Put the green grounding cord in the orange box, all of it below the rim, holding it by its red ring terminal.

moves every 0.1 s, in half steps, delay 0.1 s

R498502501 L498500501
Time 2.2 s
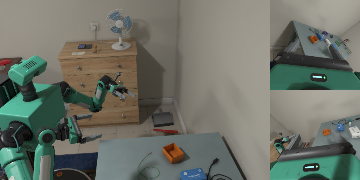C531 R447673461586517549543528414110e386743390 L483706570578522442455457422110e407770644

R498498501 L498498501
R497488499e503484501 L498488501e506484500
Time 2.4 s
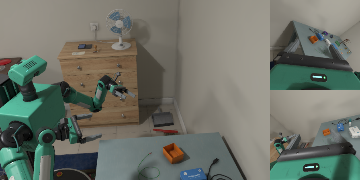C531 R447673461586517549543528414110e386743390 L483706570578522442455457422110e407770644

R497474499e502470499 L498474501e504470499
R496462499e502458499 L496462501e504458501
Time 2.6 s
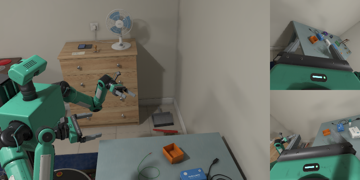C531 R448670461586517549543528414110e386740390 L483703570578522442455457422110e407767644

R496452501e508448499 L496452501e511450503
R498450501e510446499 L498450501e515446501
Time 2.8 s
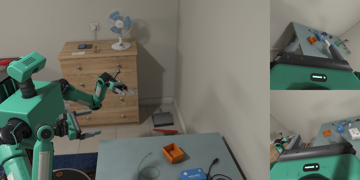C531 R447665461586517549543528414110e386735389 L483698570578522442455457422110e408762644

R498454501e506450500 L500454500e511450501
R498460501e503456501 L497460499e504456501
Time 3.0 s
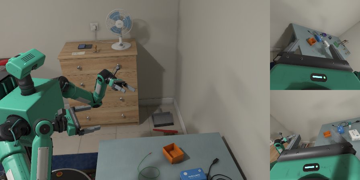C531 R448660461586517549543528414110e387730389 L483693570578522442455457422110e408757644

R497460499e503456501 L497460499e504456499
R497460499e503456501 L498460501e504456499
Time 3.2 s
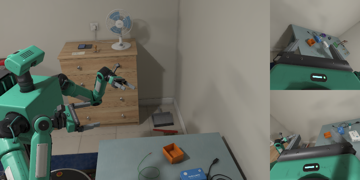C531 R448656461586517549543528414110e387728389 L483689570578522442455457422110e408755644

R496456501e504452501 L498456501e506452500
R496458501e503454501 L498458501e504452501
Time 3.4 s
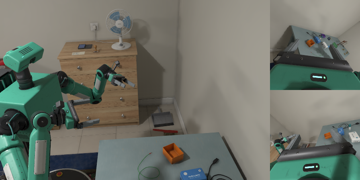C531 R448650461586517549543528414110e387721389 L483683570578522442455457422110e408748644

R498458501e502454499 L496458501e504454501
R497460499e502456499 L496460501e504456499
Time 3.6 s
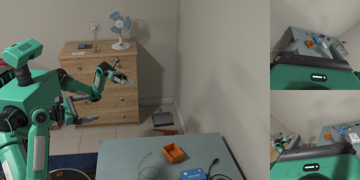C531 R448646461586517549543528414110e387716389 L483679570578522442455457422110e408743644

R497460499e503456501 L498460501e506456498
R496460501e503456501 L498460501e506454500
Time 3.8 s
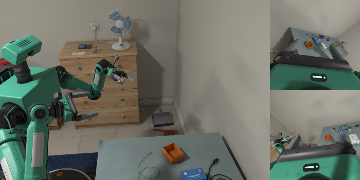C531 R447642461586517549543528414110e387714389 L483676570578522442455457422110e408741644

R498464501e501458502 L498464501e502458499
R498474501e494470502 L498474501e494466496
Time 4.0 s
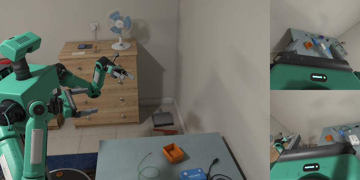C531 R448637461586517549543528414110e387708389 L483670570578522442455457422110e408735644

R497488499 L497488499
R496498499
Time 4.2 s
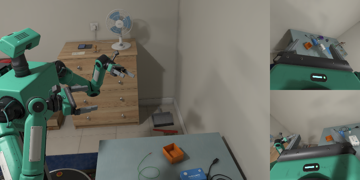C531 R447635461586517549543528414110e385706390 L483669570578522442455457422110e406733644

hold
hold
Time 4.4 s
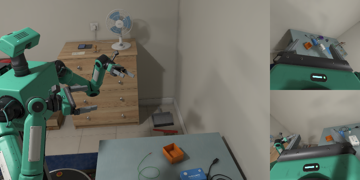C531 R447636461586517549543528414110e386706390 L483669570578522442455457422110e407733644

R498500501
L496500501
B500500507
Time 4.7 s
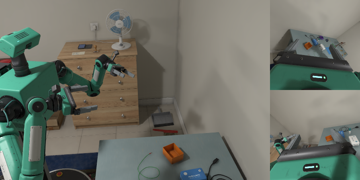C531 R447636461586517549543528414110e386706390 L483669570578522442455457422110e407733644

B500500523
B500500540
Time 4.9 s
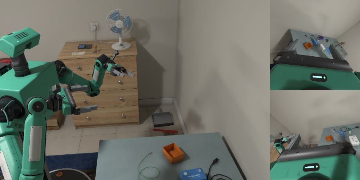C531 R448636462585517550544528415110e390706391 L482669572579522443456457421110e403733646

B500500554
B500500562
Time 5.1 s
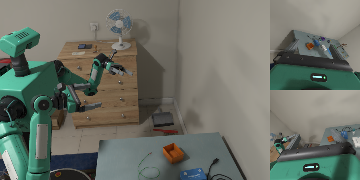C531 R453636470581517556550528418110e400706396 L479669582583522449461457419110e394733651

B500500563
B500500558
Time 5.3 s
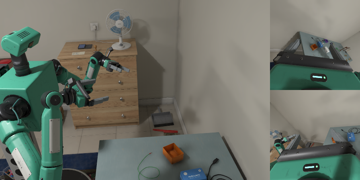C531 R458636482576517563558528423110e413706403 L474669596587522457469457415110e383733656

B500500548
B500500532
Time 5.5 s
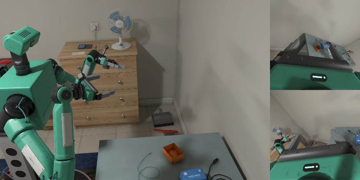C531 R461636493570517569564528428110e422706409 L468669607591522464476457413110e373733659

hold
hold
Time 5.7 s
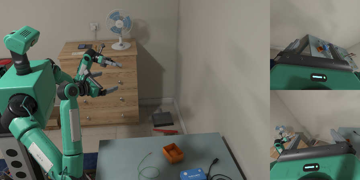C531 R463636498567517572567528431110e425706411 L464669612592522468480456412110e370733660

hold
hold
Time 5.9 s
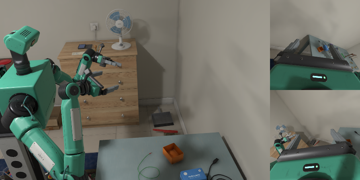C531 R463636497568517572566528431110e425706411 L465669612592522468480457412110e370733660

hold
R498504500500500500497
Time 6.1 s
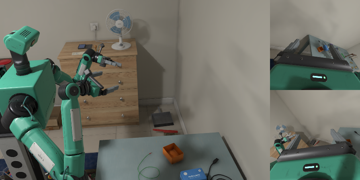C531 R463636497568517572566528431110e425706411 L465669612592522468480457412110e370733660

R502516500498500500500
R508534500496500500493
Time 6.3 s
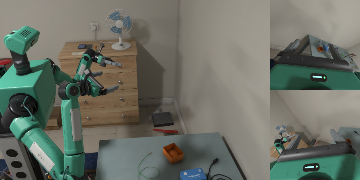C531 R463636497568517572566528431107e424707411 L465669612592522468480457412110e370733660

R518566504492500502500
R526596505488500504492
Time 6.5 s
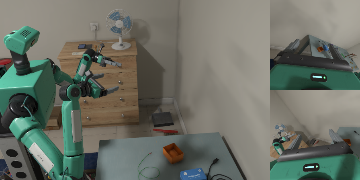C531 R464641497568519571566527430100e421711410 L465669612592522468480457412110e370733660

R530608505488500504500
R530610505488500504492
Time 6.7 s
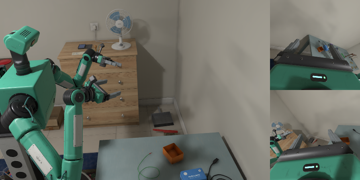C531 R467649498567523571566525429092e418714410 L465669612592522467479457412110e370733660

R530610505486500504500
R528610505486500504492
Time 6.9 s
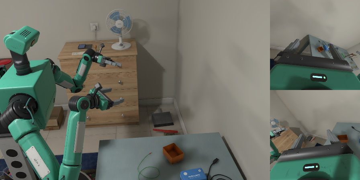C531 R470660499567527570566523428084e412720409 L465669612592522467479457412110e370733660

R530610503486500504500
R530610503486502504493
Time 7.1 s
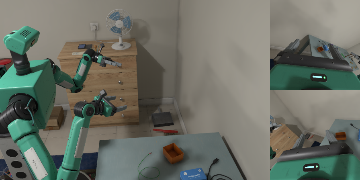C531 R473672499566531568566520427076e406724409 L465669612592522468480457412110e370733660

R530608505486502502500
R530608505488500504492
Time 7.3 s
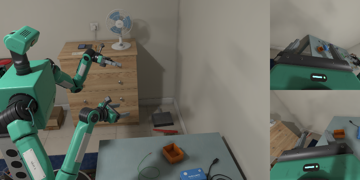C531 R478687500566537566565517426069e399730409 L465669612592522468480457412110e370733660

R530610503488500504500
R530608503486500504492
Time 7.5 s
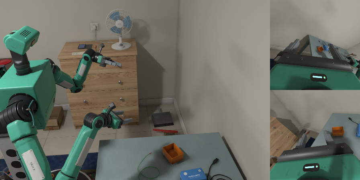C531 R481698500565540564565514425061e396732409 L465669612592522468480457412110e370733660

R534606505486500504500
R538606505486502504492
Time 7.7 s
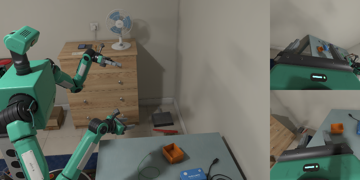C531 R484710501565545562565511425053e394734411 L465669612592522468480457412110e370733660

R542604507488502504500
R544602507488500504493
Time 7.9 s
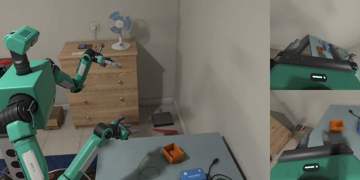C531 R488718502564548560564509424045e393735412 L465669612592522468480457412110e370733660

R548600507486500504500
R552596509486500502494
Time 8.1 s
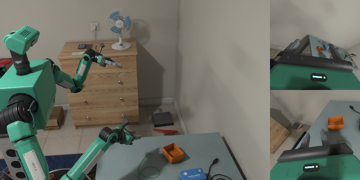C531 R494732503563552557564506424038e395738416 L465669612592522468480457412110e370733660

R550586509488502502500
R544570507490502502500
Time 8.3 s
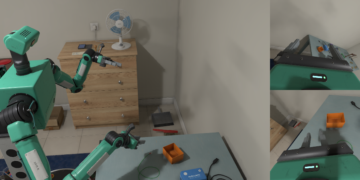C531 R500742504563556555564503423032e397739420 L465669612592522468480457412110e370733660

R532548503492500502500
R518530502
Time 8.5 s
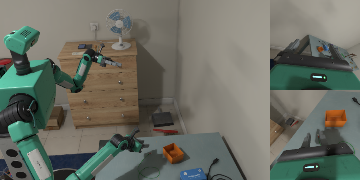C531 R504749505562558552564501423032e399739422 L465669612592522468480457412110e370733660

R506514500
R500506500500502500497
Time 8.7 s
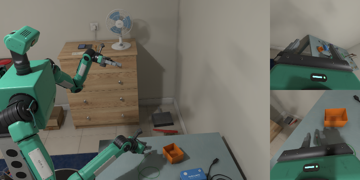C531 R506752505562559552564500423032e399740423 L465669612592522468480457412110e370733660

hold
R498498500500500500500
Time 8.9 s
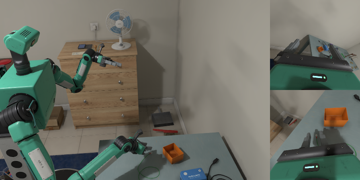C531 R506752505562559552564500423031e399740423 L465669612592522468480457412110e370733660

R500500498
hold
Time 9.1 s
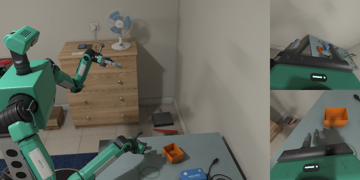C531 R506752505562559552564500423029e399740423 L465669612592522468480457412110e370733660

hold
hold
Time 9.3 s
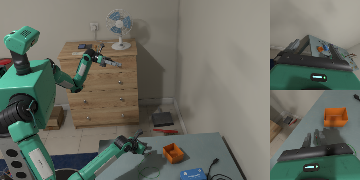C531 R506752505562559552564500423029e399740423 L465669612592522468480457412110e370733660

R500508502
R504520506
R508532508
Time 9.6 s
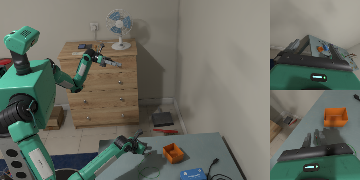C531 R506753505562559552564500423029e400740424 L465669612592522468480457412110e370733660

R512540510
R510546510
